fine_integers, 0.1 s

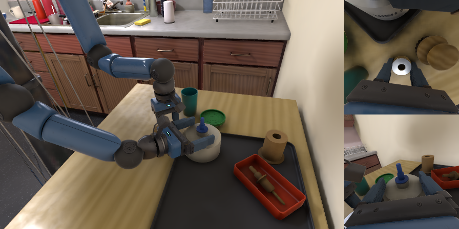R 645 91 91, 55 83 -10, 84 -55 0, 90. L 498 147 14, 1 0 -100, -63 -78 -1, 47. Base. Camera 820 -355 512, -41 69 -60, 88 47 -6
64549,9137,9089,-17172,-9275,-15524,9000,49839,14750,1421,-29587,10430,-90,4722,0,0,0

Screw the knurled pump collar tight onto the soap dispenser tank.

64405,9057,7509,-17555,-9467,-15231,9000,50139,14852,2395,-29611,10439,-22,3493,10,3,0
